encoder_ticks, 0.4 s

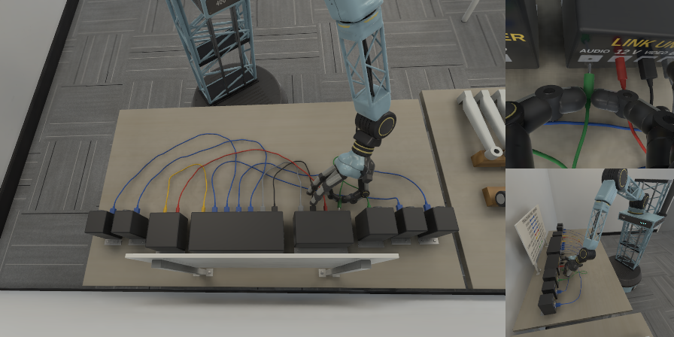R joints -4 65 5 87 93 -41 27, 886 -61 46, 39 -57 -73, -63 -74 24, 4, tips 0 -16 158, 30 92 177, 0 11 161, -30 92 177. Torso joints 570. Base. Camera 992 -383 976, -36 14 -92, 53 85 -7
1997,2787,2101,3039,3108,1577,2358,4,0,-16,158,30,92,177,0,11,161,-30,92,177,570,0,0,2048

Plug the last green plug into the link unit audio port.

2001,2790,2104,3030,3121,1571,2342,0,0,-8,154,30,93,177,0,-2,154,-30,93,177,570,0,0,2048
